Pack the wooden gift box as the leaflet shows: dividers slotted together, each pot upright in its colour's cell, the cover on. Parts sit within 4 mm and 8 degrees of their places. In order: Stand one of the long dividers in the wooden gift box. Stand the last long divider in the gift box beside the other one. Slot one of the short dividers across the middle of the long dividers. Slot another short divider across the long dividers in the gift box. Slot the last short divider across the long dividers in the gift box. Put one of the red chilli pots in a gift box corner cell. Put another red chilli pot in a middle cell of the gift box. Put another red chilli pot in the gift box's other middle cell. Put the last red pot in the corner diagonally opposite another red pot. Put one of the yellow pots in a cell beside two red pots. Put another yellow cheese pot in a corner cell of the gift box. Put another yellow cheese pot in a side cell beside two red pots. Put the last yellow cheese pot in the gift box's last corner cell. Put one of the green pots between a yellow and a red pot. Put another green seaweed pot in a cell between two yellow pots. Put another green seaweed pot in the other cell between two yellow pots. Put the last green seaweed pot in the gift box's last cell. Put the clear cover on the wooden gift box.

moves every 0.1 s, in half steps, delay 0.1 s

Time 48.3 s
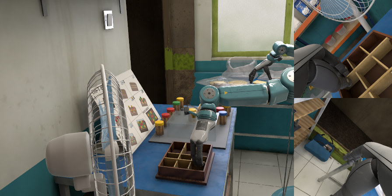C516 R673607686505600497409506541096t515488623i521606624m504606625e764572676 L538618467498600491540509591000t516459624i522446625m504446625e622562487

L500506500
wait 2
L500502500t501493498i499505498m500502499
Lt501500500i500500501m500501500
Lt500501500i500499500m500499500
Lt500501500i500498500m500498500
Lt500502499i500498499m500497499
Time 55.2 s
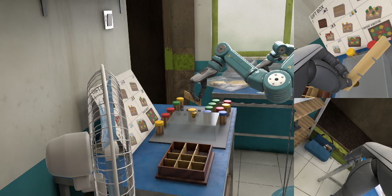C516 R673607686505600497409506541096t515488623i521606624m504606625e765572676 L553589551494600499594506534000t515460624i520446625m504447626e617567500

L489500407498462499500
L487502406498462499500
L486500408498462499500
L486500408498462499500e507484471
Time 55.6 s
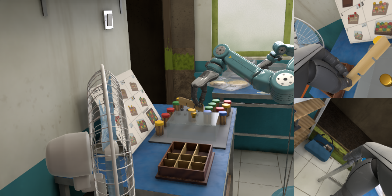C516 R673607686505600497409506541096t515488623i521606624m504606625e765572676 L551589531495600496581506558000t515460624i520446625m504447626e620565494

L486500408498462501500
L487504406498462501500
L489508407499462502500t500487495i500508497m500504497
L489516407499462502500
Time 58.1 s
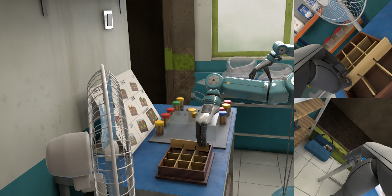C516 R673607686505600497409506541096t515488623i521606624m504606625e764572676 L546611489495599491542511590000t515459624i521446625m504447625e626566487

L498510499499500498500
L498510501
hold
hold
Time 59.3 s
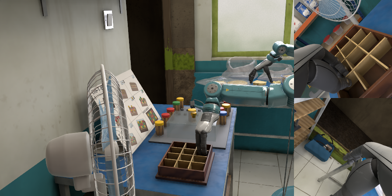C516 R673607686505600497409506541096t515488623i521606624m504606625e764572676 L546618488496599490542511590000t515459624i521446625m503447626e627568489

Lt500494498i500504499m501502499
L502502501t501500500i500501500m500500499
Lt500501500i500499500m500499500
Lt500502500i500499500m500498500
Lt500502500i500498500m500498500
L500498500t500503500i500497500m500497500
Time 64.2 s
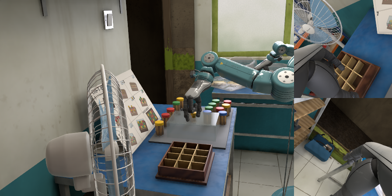C516 R673607686505600498409506541096t515488623i521606624m504606625e764572676 L540593518498600493571507570036t515489624i515419625m506457575e616564498

L480500607503538497500t500501500i500501500m500500499e475498549
L480500607503538497500t500496500i500505500e474494551
L480500607503536497500t500501500i500497500m500500501
L482500607503536497500
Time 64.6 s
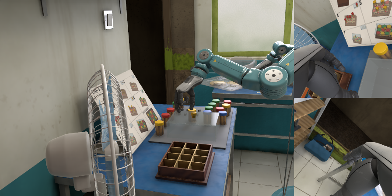C516 R673607686505600498409506541096t515488623i521606624m504606625e764572676 L536593541499600495588504548031t515486624i515423625m506457574e611563509

L482500607502538499500t500501500
L480500607504538499500
L480504607504538499500
L480508607502538499500
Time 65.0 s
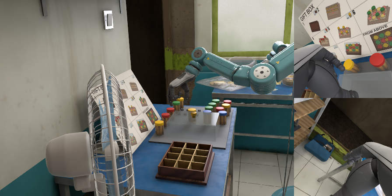C516 R673607686505600498409506541096t515488623i521606624m504606625e764572676 L532594561499600497597501526033t515487624i515420625m506457574e607562519

L480514607502536499500
L482524601504534499500
L483534589504532499500
L489542562502522501500
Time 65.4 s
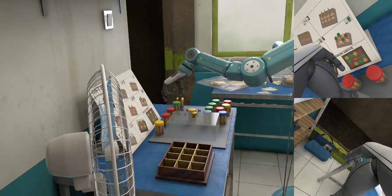C516 R673607686505600498409506541096t515488623i521606624m504606625e764572676 L527596584500600499600500500033t515487624i515419625m506457574e605559534

L494542534502512501500
L496528511
hold
hold
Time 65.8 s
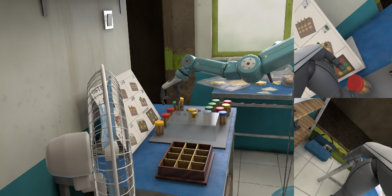C516 R673607686505600497409506541096t515488623i521606624m504606625e764572676 L526604593501600500599499488033t515487624i515419625m506457574e605558542

hold
hold
L500518500t500495500i500505500
L500532500
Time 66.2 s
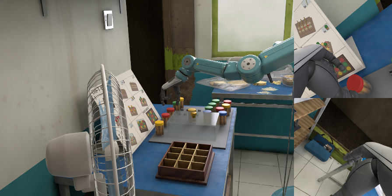C516 R673607686505600497409506541096t515488623i521606624m504606625e764572676 L526605593500600500599500489032t515486625i515420625m506457574e605558542

L500538500t500495500
L500532500t500496500i500505500
L502520501t500496500i500505500
Lt500496500
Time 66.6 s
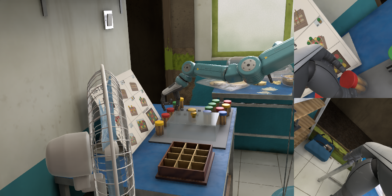C516 R673607686505600497409506541096t515488623i521606624m504606625e764572676 L526612593500600500599500489023t515480625i516427625m506457574e607559543

L500500500t500496500i500505500
L500496500t500499500i500501500
L500480500t500496499i500505499m500500499
L499458498t501491498i501508498m500500497
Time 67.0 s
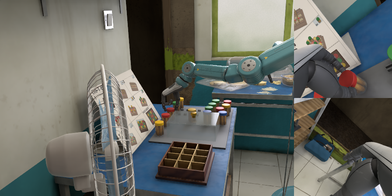C516 R673607686505600497409506541096t515488623i521606624m504606625e764572676 L526610593500600500599500489022t515479625i515428625m506457574e606559543

L499430491t501489498i501510498e487484475
L500412479m500500497e484480464
L499410456t500489498i501510498m500500497e484482449
L500418433m500500497e488486438
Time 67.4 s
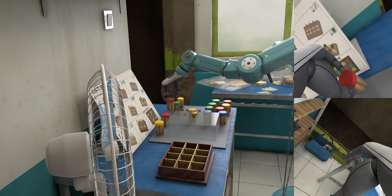C516 R673607686505600497409506541096t515488623i521606624m504606625e764572676 L526594588500600500599500489020t516478624i516429625m506457570e603556536

L500436410500498500500m500500497e494492425
L498454397
L499474389t501490498m500500497
L499486387
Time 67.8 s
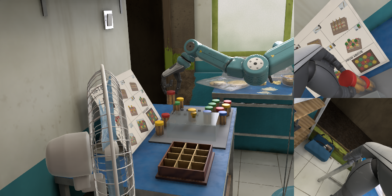C516 R673607686505600497409506541096t515488623i521606624m504606625e764572676 L526584570499600500599501489020t515478624i516429625m506457568e603555523

L499494387501498498500m500500497
L499498387
L499500387
L498500384498498499500m500499498
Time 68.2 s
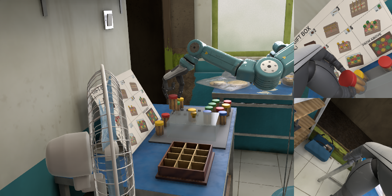C516 R673607686505600497409506541096t515488623i521606624m504606625e765572676 L526583543500600501600500490020t515478624i516429625m507457564e609555502

L498504384
L499508387
L499518389
L499528393500498500500
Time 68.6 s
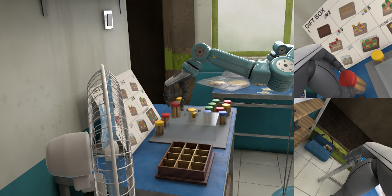C516 R673607686505600497409506541096t515488623i521606624m504606625e765572676 L526585519500600500600500491020t515478624i516429625m507456563e615553489

L498548403
L499562420e524500470
L501564450
L499554477
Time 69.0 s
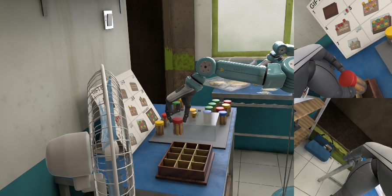C516 R673607686505600497409506541096t515488623i521606624m504606625e765572676 L526596502500600500600500492020t515478624i516429625m507456563e620553482

L500532494
hold
hold
hold
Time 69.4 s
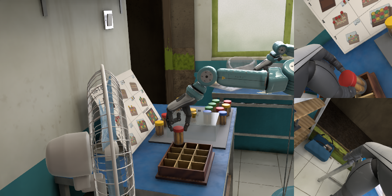C516 R673607686505600497409506541096t515488623i521606624m504606625e764572676 L526600501500600500600500492020t515478624i516429625m507456563e620554483

hold
L498514499
L498530499
L500542500
L500542500
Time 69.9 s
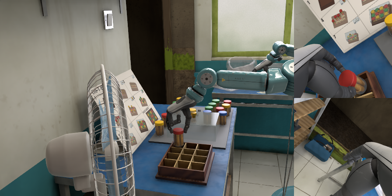C516 R673607686505600497409506541096t515488623i521606624m504606625e764572676 L526604501500600500600500492020t515478624i516429625m507456563e621556484

L499536502
L500526500499500502500
hold
L502504501
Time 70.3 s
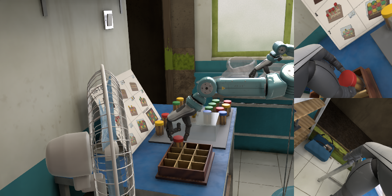C516 R673607686505600497409506541096t515488623i521606624m504606625e764572676 L526611501499600500600501492020t515478624i516429625m507456563e621558485

hold
L500502500
hold
Lt501495499i500505499
L500500500t499500500i500500501
Lt500501500i500499500
Lt500502500i500499500
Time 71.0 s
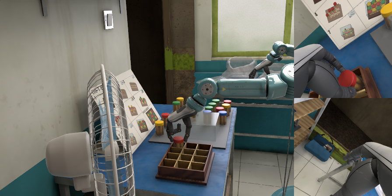C516 R673607686505600497409506541096t515488623i521606624m504606625e764572676 L526611501499600500600501492023t515479624i515427625m507456563e621558485

Lt500502500i500498499
Lt500503500i500497500
L500488500t500505500i500496500m500500501
L501468502t500506500i500495500m500501505
L510448516502502501500i500496500m500501506
L528436540502508501500i500497500m500500506
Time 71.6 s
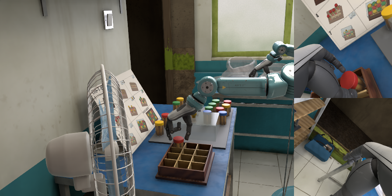C516 R673607686505600497409506541096t515488623i521606624m504606625e764572676 L526607502499600500600501492030t515485624i515422625m507456566e621556483

L546440562501514498500m500500506
L558458578499518498500m500500505
L565474589501520498500m500500504
L567486594501520498500
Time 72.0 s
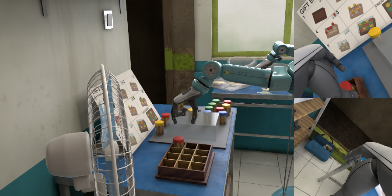C516 R673607686505600497409506541096t515488623i521606624m504606625e764572676 L536596516499600500598501481033t515486624i515420625m506457573e625554478

L567494596501522498500
L567498596501522498500
L567500594501522498500
L567500594500520500500
